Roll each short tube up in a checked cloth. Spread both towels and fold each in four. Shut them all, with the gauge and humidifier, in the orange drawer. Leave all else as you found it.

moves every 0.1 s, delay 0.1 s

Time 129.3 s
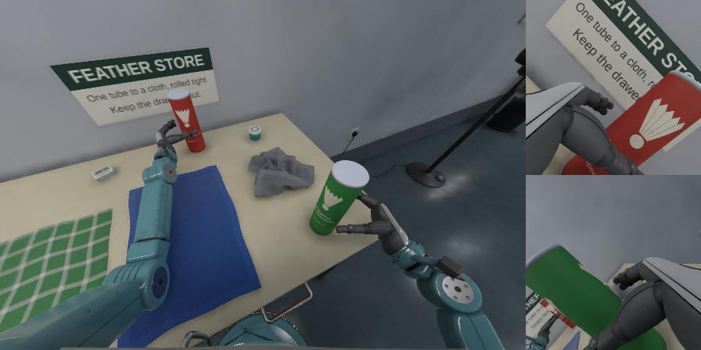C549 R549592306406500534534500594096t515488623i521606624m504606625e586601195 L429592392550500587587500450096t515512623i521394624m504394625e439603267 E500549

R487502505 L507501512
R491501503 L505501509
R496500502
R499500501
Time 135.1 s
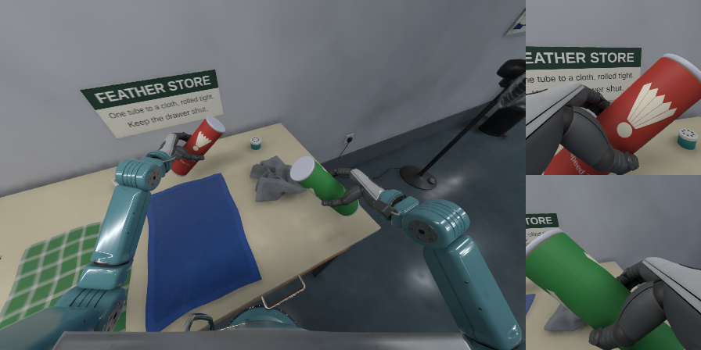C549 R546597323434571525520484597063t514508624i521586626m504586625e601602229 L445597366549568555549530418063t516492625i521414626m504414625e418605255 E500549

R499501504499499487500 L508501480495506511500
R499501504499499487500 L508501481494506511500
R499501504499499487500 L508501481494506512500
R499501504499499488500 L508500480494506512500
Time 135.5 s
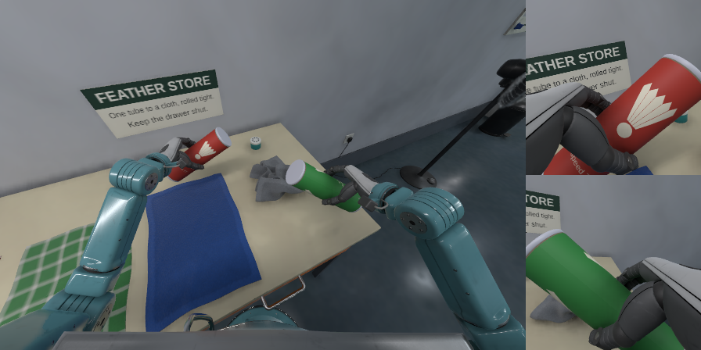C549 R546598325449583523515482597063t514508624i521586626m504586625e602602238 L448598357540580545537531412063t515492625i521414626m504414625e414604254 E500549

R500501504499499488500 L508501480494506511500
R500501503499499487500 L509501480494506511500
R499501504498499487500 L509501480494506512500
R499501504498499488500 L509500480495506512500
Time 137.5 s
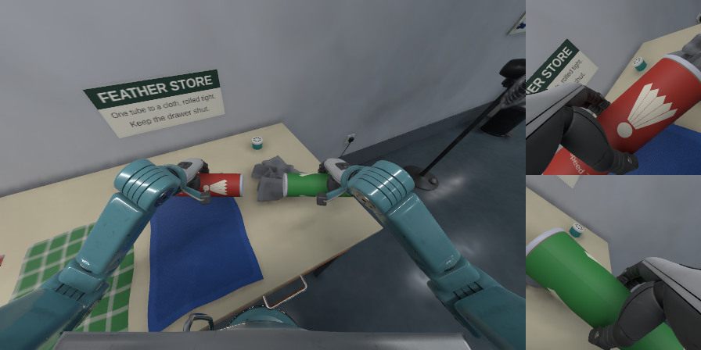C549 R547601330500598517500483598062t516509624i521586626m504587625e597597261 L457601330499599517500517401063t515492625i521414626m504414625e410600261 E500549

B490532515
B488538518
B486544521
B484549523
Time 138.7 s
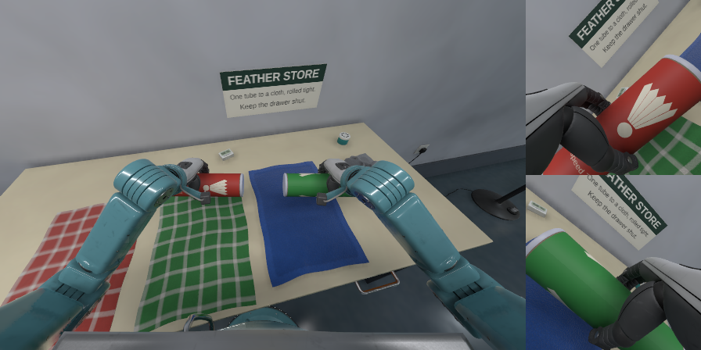C549 R547601330500598517500483598062t516509624i521586626m504587625e598597261 L457601330500599517500517401063t515492625i521414626m504414625e411600261 E500549

B479563530
R500500500 B480561529
B481559528
B482555526
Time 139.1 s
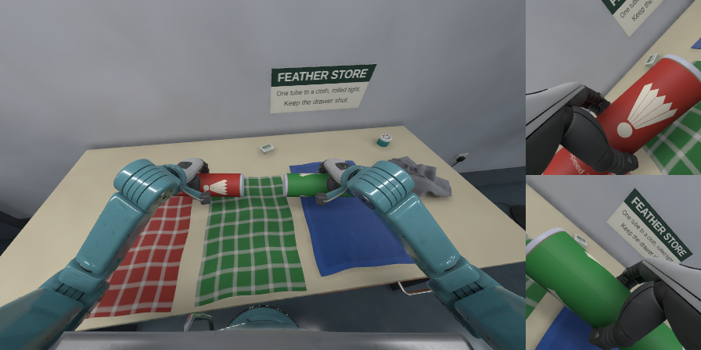C549 R547601330500598517500483598063t515509624i521586626m505587626e598597261 L457601330500599517500517401063t515492625i521414626m504414625e411600261 E500549

B484550524
B486546522
B487540519
B489534516
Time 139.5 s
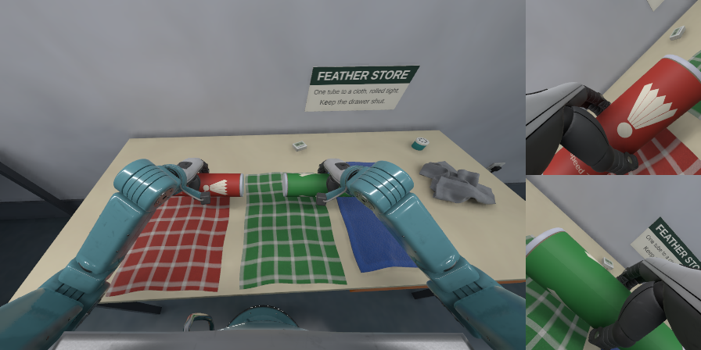C549 R547601330500598517500483598063t515509624i521586626m505587626e598597261 L457601330500599517500517401063t515492625i521414626m504414625e411600261 E500549

B491528513
B494521510
B496514507
B498507503
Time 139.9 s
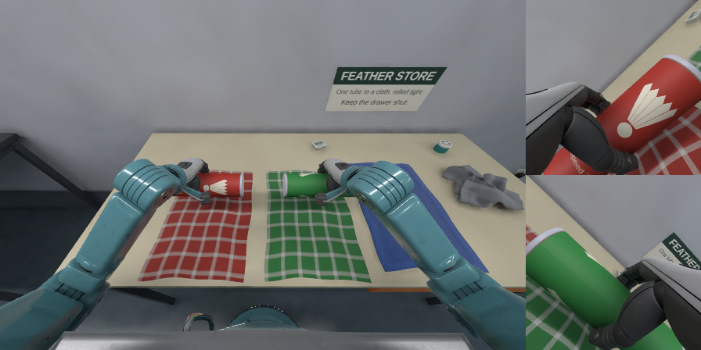C549 R547601330500598517500483598063t515509624i521586626m505587626e598597262 L457601330500599517500517401063t515492625i521414626m504414625e411600261 E500549

hold
hold
hold
hold
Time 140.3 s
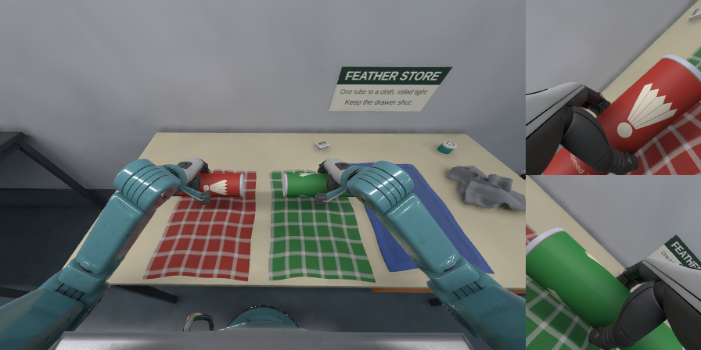C549 R547601330500598517500483598063t515509624i521586626m505587626e597597261 L457601330500599517500517401063t515492625i521414626m504414625e410600261 E500549

R500501500 L500501500
R500508499 L500508500
R499517499 L499517499
R498526499 L498527499
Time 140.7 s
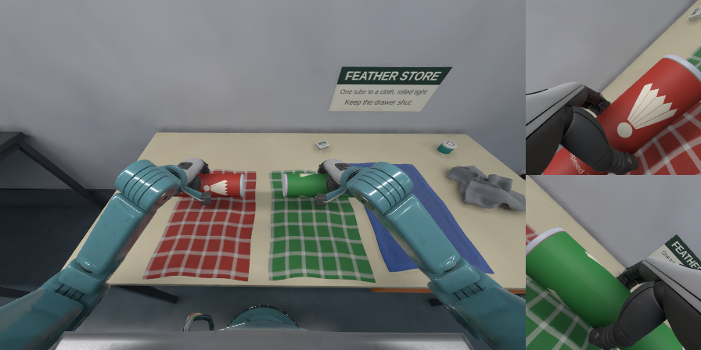C549 R547603330500598517500483598063t515509624i521586626m505587626e598597260 L457602330500599517500517401063t515492625i521414626m504414625e410600260 E500549

R498533499 L498534499
R499537498 L498537499
R499537498 L498536499
R499533498 L499533499
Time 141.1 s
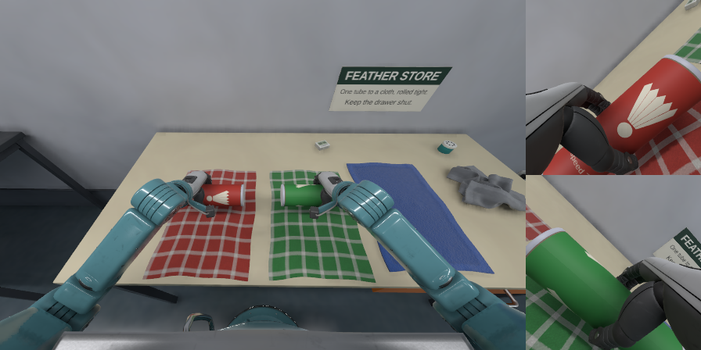C549 R546616329500598517500483598063t515509624i521586626m505587626e598600253 L456616330500599517500517401063t515492625i521414626m504414625e409603251 E500549

R498528499 L499528499501500500500t502486499m500504500
R499521499 L499521499
R499515499 L499515499
L499508499
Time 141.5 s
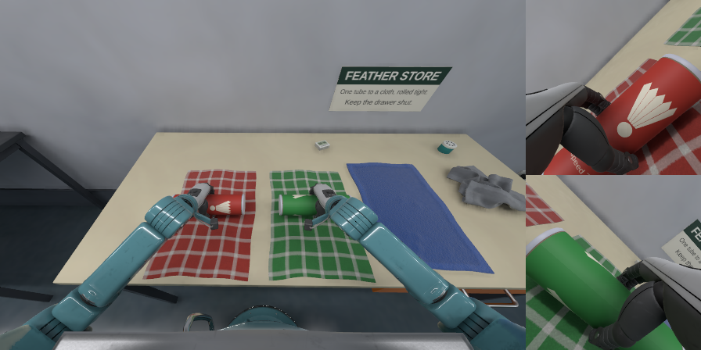C549 R546628329500598517500483598063t515509624i521586626m505587626e598602247 L456628330500599517500517401063t516492625i521414626m504413625e408604245 E500549

R500502500
hold
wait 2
L501499501
hold
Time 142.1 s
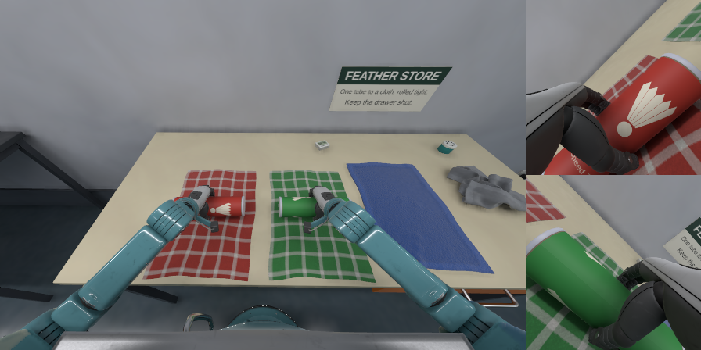C549 R546630329500598517500483598063t515509624i521586626m505587626e598603246 L456630329500598517500517402063t516492625i521414626m504413625e408604244 E500549

L501499501t500487499m500505500
hold
hold
hold
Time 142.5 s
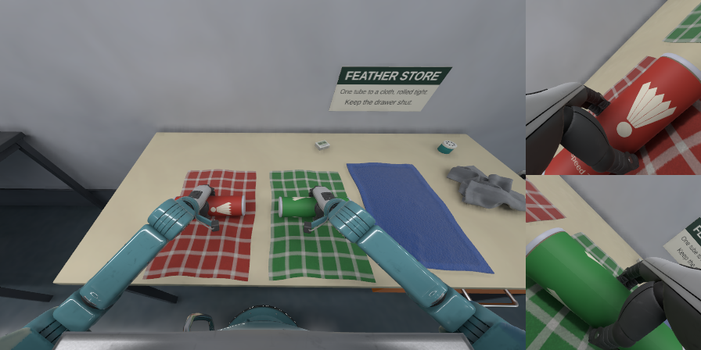C549 R546630329500598517500483598063t515509624i521586626m505587626e598603246 L456630330500598517500517402063t516492624i521414626m504414626e408604244 E500549

L500500499
R501501500 L500502499
R501502501 L500503500
R500503500500501500500 L500503500500501499500
R500503500e501499501 L500502500
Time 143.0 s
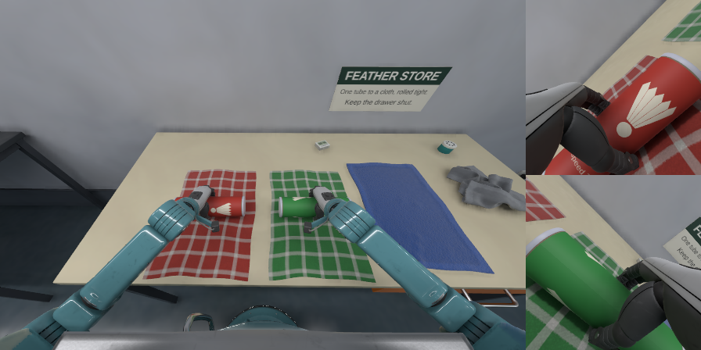C549 R546631329500598517500483598063t515509624i521586626m505587626e598603246 L456631330500598517500517402063t516492624i521414626m504414626e408604244 E500549

R500503500 L499503500t499486499i500509500
R500502500 L500503500
R500502500 L500503500
R500503500 L500503500
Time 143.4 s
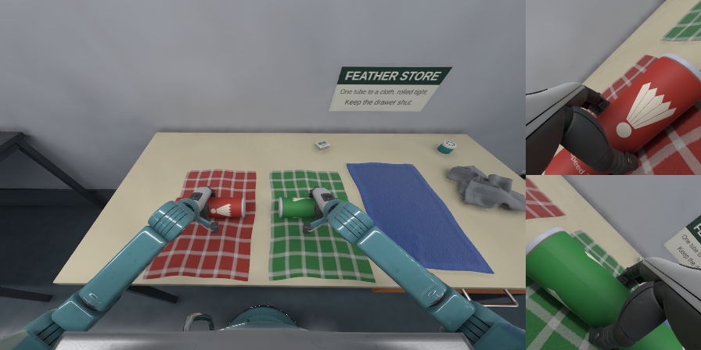C549 R546632329500598517501483598063t515509624i521586626m505587626e598602246 L456632330501598517499517402063t515492624i521414626m504414626e408604243 E500549

R500503500 L500503499
R500503500 L500502499
R500503500 L500502500
L500502500
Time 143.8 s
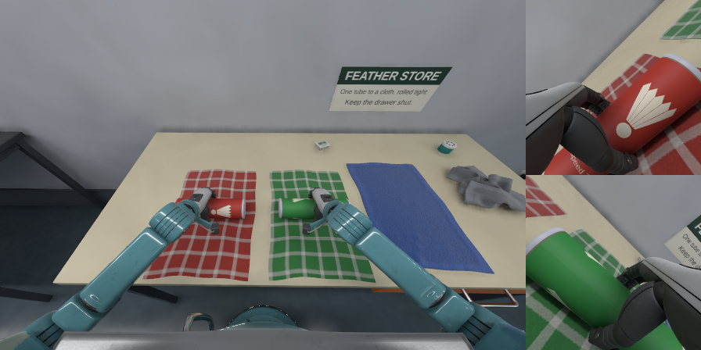C549 R546633329500598518501482598063t515509624i521586626m505587626e598603246 L456633330501598517499517402063t515492624i521414626m504414626e408604243 E500549

hold
L500500500
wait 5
Rt501513499m499495499 Lt501487499
R501500500t501506500i500496500m500498500 L501500500t501494500i500504500m500502500
Rt500499500i500501500m501500500 Lt500501500i500499500m500499500
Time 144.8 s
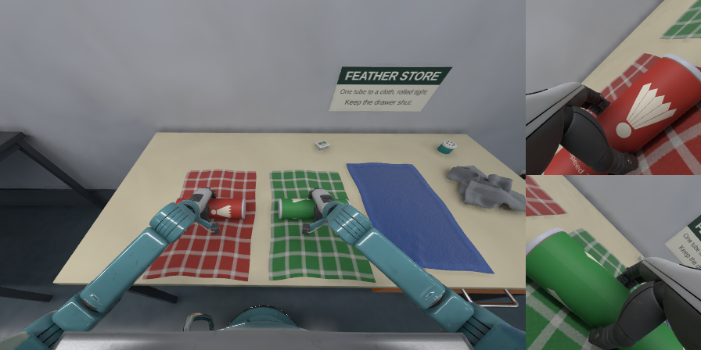C549 R546634329500598518501482598063t515509624i521586626m504586625e598603246 L456634330501598517499517402063t515492624i521414626m504414626e408604243 E500549

Rm501501500
Rt500499500i500502500m500502500 Lt500501500i500498500m500498500
Rt500499500i500502500m500503500 Lt500502500i500498500m500498500
Rt500497500i500503500m500504500 Lt500503500i500497500m500497500
Rt500490500i500509500m500508500 Lt500509500i500491500m500492500
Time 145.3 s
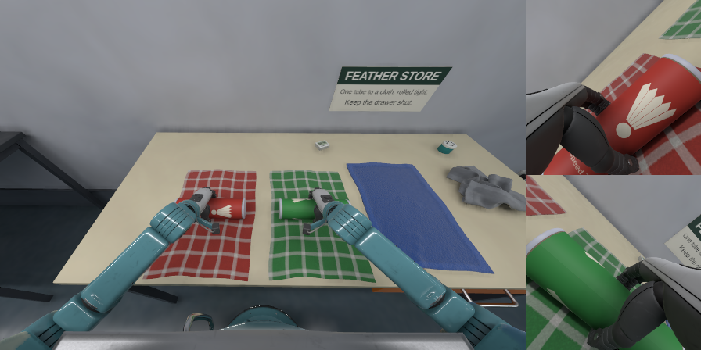C549 R546634329500598518501482598068t516506624i521589626m505589626e598603245 L456634330501598517499517402068t515495624i521412626m504411626e408605243 E500549

Rt500489500i500510500m499509500 Lt500510500i500490500m500490500
hold
hold
hold
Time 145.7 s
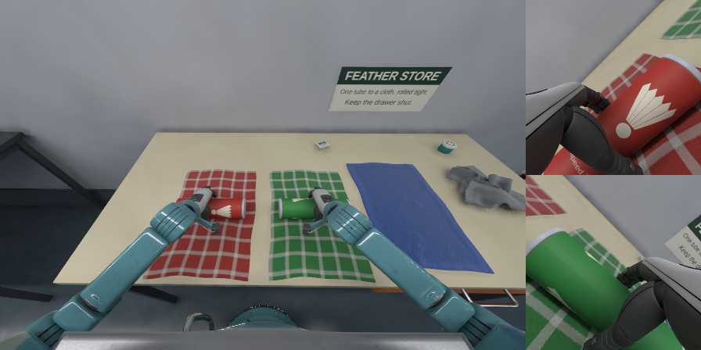C549 R546634329500598518501482598088t515495624i521599626m504598626e598603246 L456634330501598517499517402088t515505624i521401626m504402626e408605243 E500549

hold
hold
hold
hold
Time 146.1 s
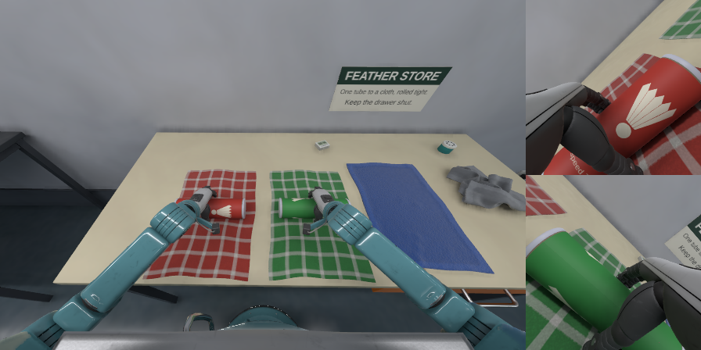C549 R546634329500598518501482598090t515494624i521599626m504599626e598603246 L456634330501598517499517402089t515505624i521401626m504401626e408605243 E500549

R499500500 L499501499
hold
hold
R500499500 L500498500
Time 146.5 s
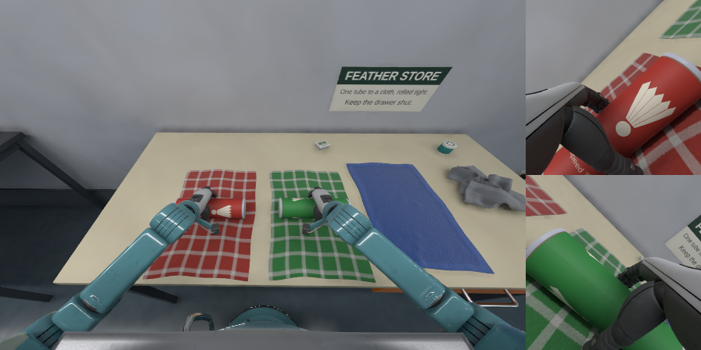C549 R546634329500598517501482598090t515494624i521599626m504599626e598603246 L456634329501598517499517402089t515505624i521401626m504401626e408605242 E500549

R500492500 L500492500
R500484499 L500484500
R500476498 L500475499
R500470497t500503500i500498500m500498500 L500470498500500501500t501497500i500502500m500502500
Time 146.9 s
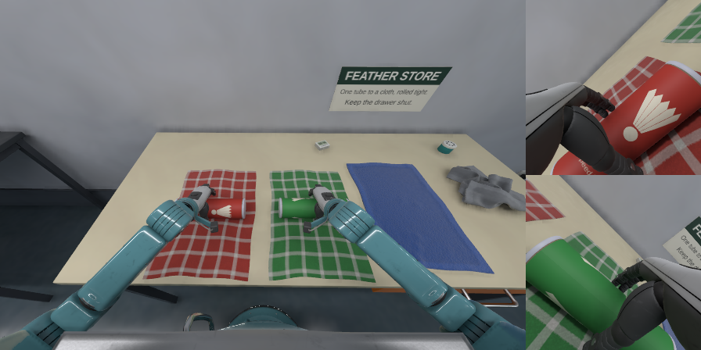C549 R546629329500598517501483598090t515494624i521599626m504599626e598602246 L456629329501598517499517402089t515505624i521401626m504401626e408604243 E500549

R500469493i500499500m500500499 L500469495i500501500m500500499
R500471490t500507501i500497501m500498500 L500470491t500494501i500503501m500501500
R500474486t499504500i500497500m500496500 L500474486t500496500i500503500m500504500
R500479484t499505500m500495500 L500479484t500496500m500505500
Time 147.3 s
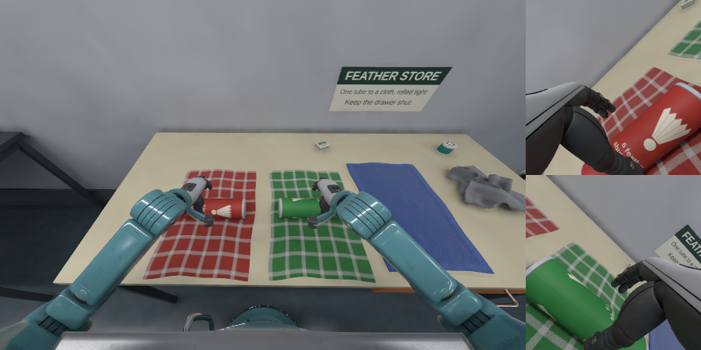C549 R546616325500598518501482598083t516499625i521597626m504597625e598601249 L456616326500598518499518402083t515501625i521403626m504402625e408603247 E500549

R500485486m500495500 L500485486m500505500
R499490490i500497499m500496500 L500490489t500498500i500502500m500504500
R499495495 L500495494i500503500
R500498498i500501500m500499500
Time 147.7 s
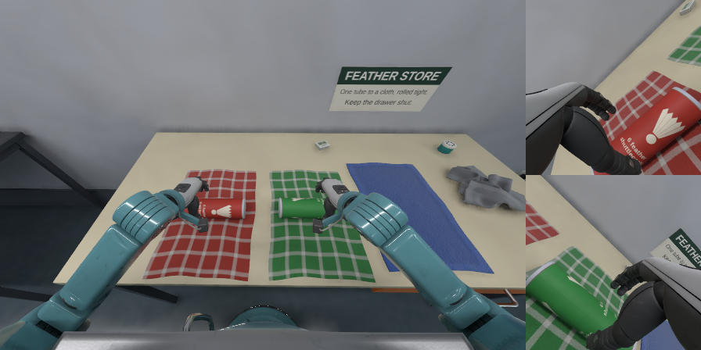C549 R546610320500598518501482598074t515503625i521593625m504591625e599601250 L456610321500598518499518402075t515498625i521406626m504408625e407603247 E500549

Ri500499500 Li500498500
Ri500498500 Lt500495500i500501500m500502500
Lt500500499m500501500 B500501500
Lt500498500i500501500m500501500 B499508500
Lt500502500i500501500m500499500 B497521500
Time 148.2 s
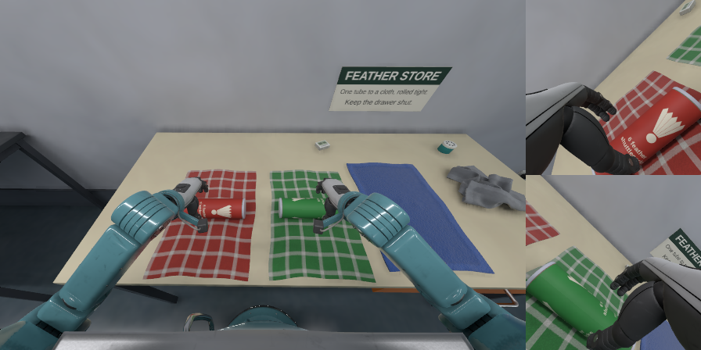C549 R546610320500598517501483598073t515503625i521591625m504591625e599601250 L456610321500598517499517402071t515495624i521408626m504410625e407603247 E500549

B495535499
R497499499500500499500 Lt500502500 B494546499
R498500500 B493553499
B493556499
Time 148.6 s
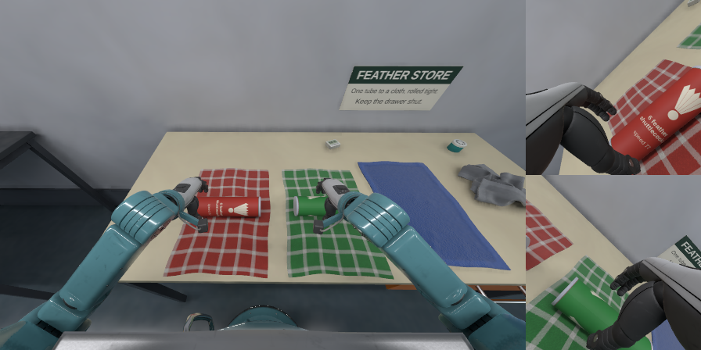C549 R546610320500598517501483598073t515503625i521591625m504591625e602601250 L456610321500598517499517402072t515497624i521409626m504409625e410603248 E500549

B493555499
B493549499
B494540499
B496527499
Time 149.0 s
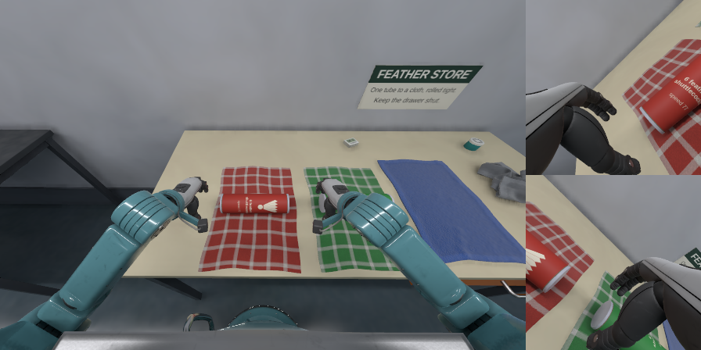C549 R546610320501598517501483598073t515503625i521591625m504591625e602601250 L456610321500598517499517402073t515497624i521409626m504409625e410603247 E500549

B499512499
hold
hold
hold
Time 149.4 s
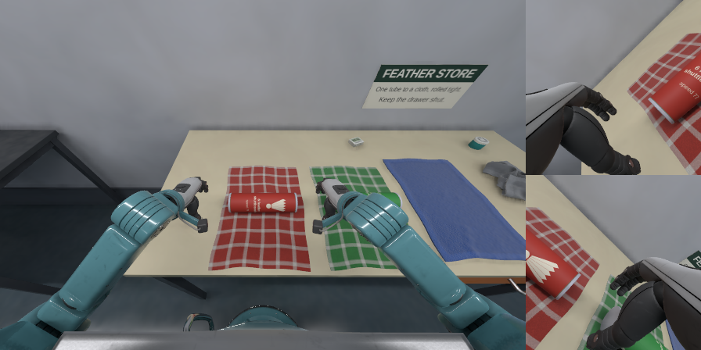C549 R546610320501598517501483598073t515503625i521591625m504591625e598601250 L456610321500598517499517402073t515497624i521409626m504409625e407603247 E500549

hold
hold
hold
R493503496499500500500t500502500i500497500m500497500 L506503495499500500500t500498500i500502500m500503500
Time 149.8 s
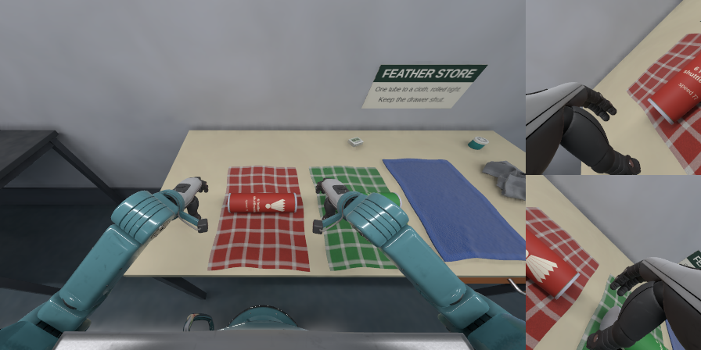C549 R546610320501598517501483598073t515503625i521591625m504591625e599601250 L456610321500598517499517402073t515497624i521409626m504409625e407603247 E500549

R484507491498500500500t500503500m500499500 L512508490498500500500t500497500i500499500m500501500
R477512486497500500500t500501500m500498500 L518512484497500500500t500493500i500502500m500502500
R474515482496499500500t500504500i500494500m500495500 L521515480496499500500t500496500i500503500m500504500
R475517478496499501500 L521517478496499500500t500496500i500509500m500505500
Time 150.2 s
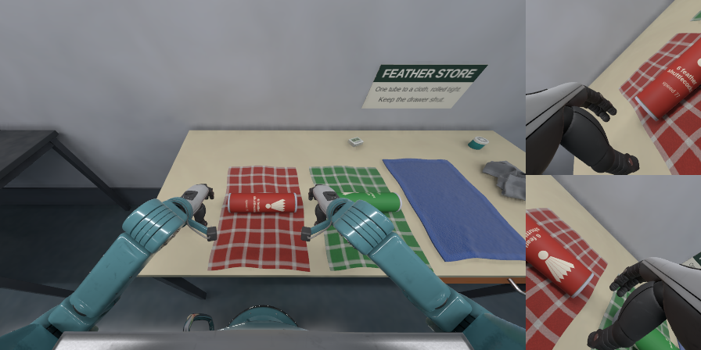C549 R539614315501599514501486599068t515505625i521588625m504589625e594604250 L462614316500599514499514401067t515492624i521410626m504411625e410605246 E500549

R478518476496499501500t500506500i500494500m500495500 L519518476496500500500t500496500i500510500m500505500
R481520472496500500500t500504500i500495500m500495500 L517520471496500500500t500496500i500508500m500505500
R483521469496500500500t500504500i500495500m500495500 L516521467496500500500t500496500m500505500
R485521467496500500500t500504500i500495500m500495500e496505479 L515522466496500500500t500496500i500504500m500505500
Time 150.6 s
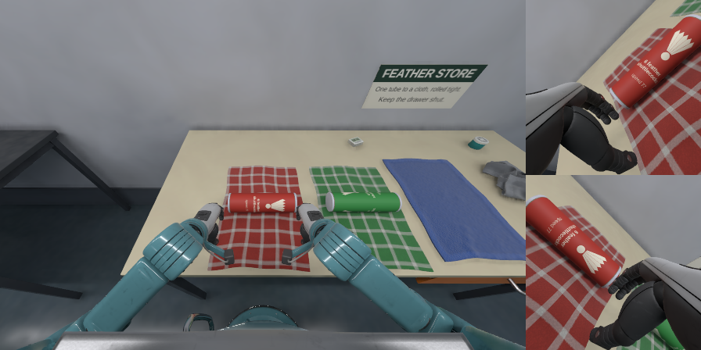C549 R530622304500600508500492600055t515511625i521580625m504582625e588608244 L470622304500600508500508400054t515488624i521421626m504418625e416608239 E500549

R488521469496500500500t500504500i500496500m500495500e499503480 L513522469496500500500t500496500i500504500m500505500
R492521477497500500500t500504500i500497500m500495500 L509521478497500500500t500496500m500505500
R495520487497500500500t500504500m500497500 L505519488497500499500t499500500m500501500
R497517494t500501500m500499500 L502516495t500496499i500504499m500502499
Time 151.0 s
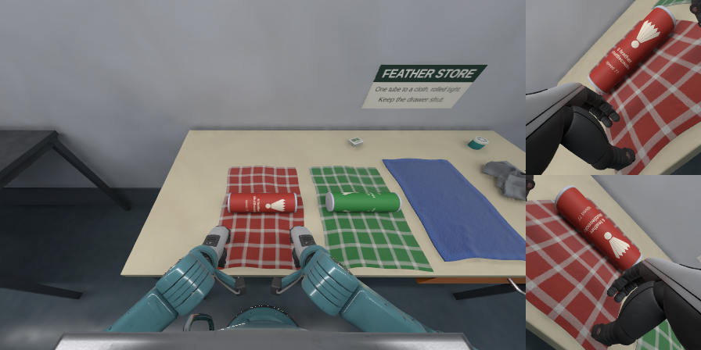C549 R525631293500600504500496600045t515515625i521576625m504576625e587609236 L474631293500600504500504400044t515484624i521425626m504424625e417609229 E500549

R499513498t501505499i500496499m500498499 L500513498t500498500i500500499m500501500
R500509499t500501500i500499500m500499500 L500510499t500497500i500501500e496499499
R500506500t500506499i500497500m500498500 L500506500t500499500i500498500e497499501
Rt500500501i500502500m500501500 L500503500e499499501
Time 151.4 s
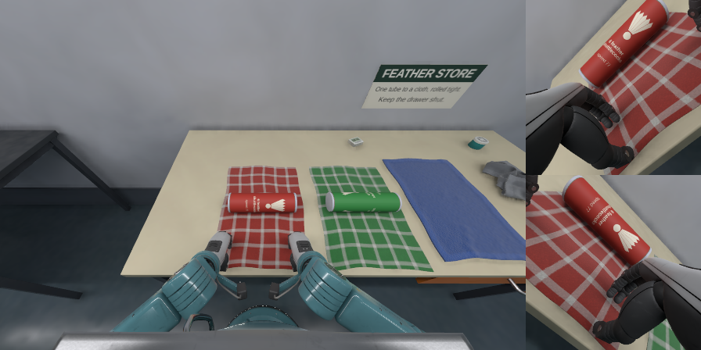C549 R525636292500600502500498600040t515518624i521573625m504574625e587609233 L475636292500600502500502400041t515481624i521426625m504425625e416609227 E500549

Rt500499500i500502500m500501500
hold
Rt500499500
hold
R500501500 L500501500
R500503500 L500502500
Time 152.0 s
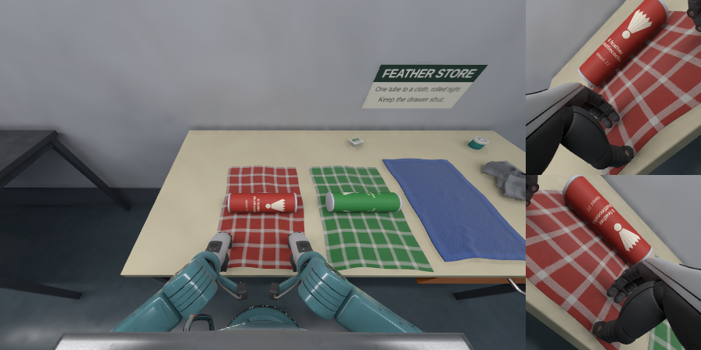C549 R525637292500600502500498600042t515518624i521575625m504575625e587609233 L475637292500600502500502400041t515481624i521425625m504425625e415608227 E500549

R500504500 L500503500
R500503500 L500503500
R500503500 L500503500
R500503500 L500503500
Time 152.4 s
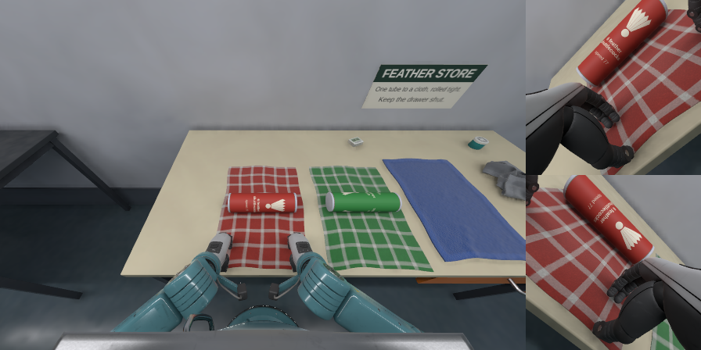C549 R525638292500600502500498600042t515518624i521575625m504575625e588609232 L475638292500600502500502400041t515481624i521425625m504425625e415608226 E500549

R500504500 L500503500t500501500
hold
R501503500 L500503500
R501502500t501502500i500498500m500498500 Lt500499501i500502500m500502500
R501502501t501504500i500499500m500499500 L500503501t500495500i500503500
R500502502t501510498i500495499m500497499 L500503502t500499500i500501500m500502500
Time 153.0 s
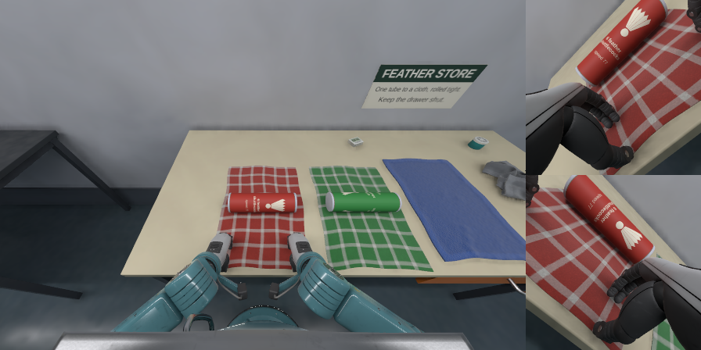C549 R525638292500600502500498600041t515519624i521575625m504575625e588609232 L475638292501600502500502400040t515481624i521425625m504425625e415608226 E500549

R500502503t500504500i500497500m500497500 L499503503t501497500i500501500
R500502504t500506499i500497500m500498500 L499502503t501490498i500506499m500504499
Rt500499501i500501501 L499502503t500496500i500504500m500504500
R500502503t500502501i500497501m500496501 L500502503t500497500i500504500m500505500
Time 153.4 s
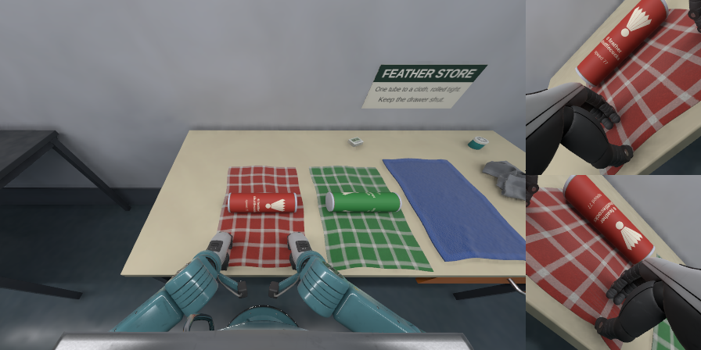C549 R525638293500600502500498600032t515524624i521571625m504571625e587609233 L475638293501600502500502400034t515478624i521429625m504428625e415608227 E500549

R500502503t500502501 L500502503t500499501i500502501
R501502503t500504500i500495500m500495500 L500502503i500503501m500504500
R501503503i500497499m500498499 L500503503t500497500i500503500
R500503503t501511497i500493498m500496498 L499503503t500496500i500505500m500504500
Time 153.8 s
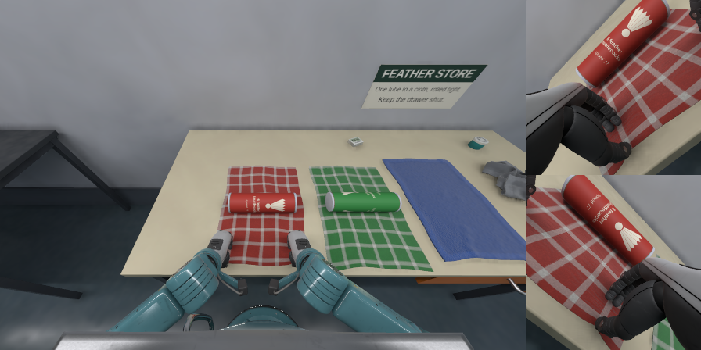C549 R525638294500600502500498600027t515525625i521568626m504567626e587609234 L475638294501600502500502400027t515475624i521433626m504433625e416609228 E500549

R500502503t500504500i500496500m500496500 L499503503
R500502503t500506499i500497500m500498500 L499502504t500496500i500504500m500504500
R500502503t501513497i500491498m500496499 L499503503t500496500
Rt502523491i499485494m500492497 L500503503t500496500i500504500m500504500
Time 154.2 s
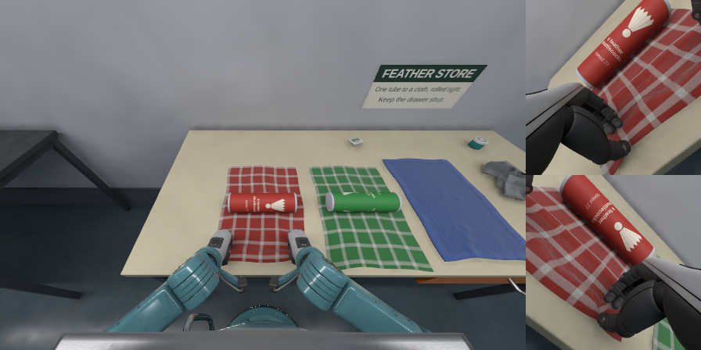C549 R525638295500600502500498600016t516532624i521562625m504563625e587609234 L475638295501600502500502400019t515472624i521438626m504437625e416609229 E500549

R500502503i499487495 L500503503t500496500
R500501503t501512495i499491497m500494499 L499503503t500495500i500504500m500504500
R500502503m500496499 L499503503
R500502503t502509497i500491497m500496499 L500502503t500495500i500505500m500505500
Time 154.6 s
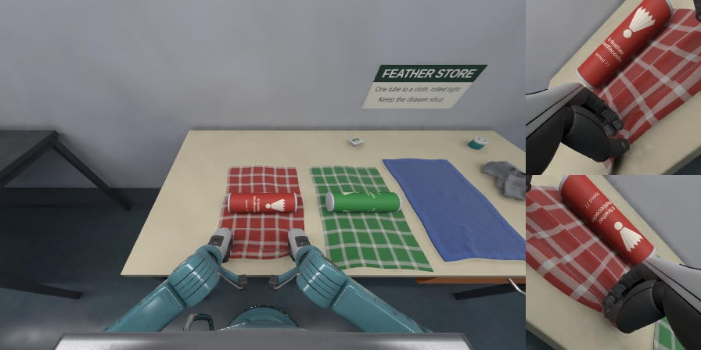C549 R525639296500600502500498600000t516547619i520554622m504557623e587609235 L475638296501600502500502400012t515469624i521442626m504442625e416609229 E500549

R500502503t502511496i500489496m500496499 L500502503t500496500i500506500m500505500
R500503503m500496499 L500503503t500495500i500507499m500505500
Rt502512495i499489496m500495499 Lt500495500i500507499m500505500
Ri499488495 Lt500495500i500506499m500505500
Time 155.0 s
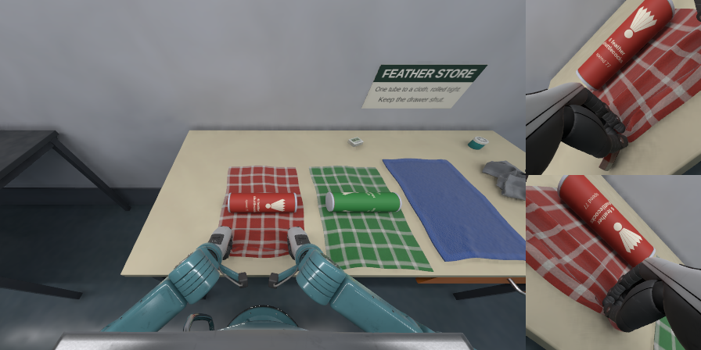C549 R525639297500600503500497600000t515546620i521553623m504555623e587609235 L475638297500600502500502400001t515464624i521447626m504447625e416609230 E500549

Rt503513494m501495498 Lt500495500m500505500
R501503500t503514494 Lt500494500
Ri500488495 Lt500493499
Lt500492499
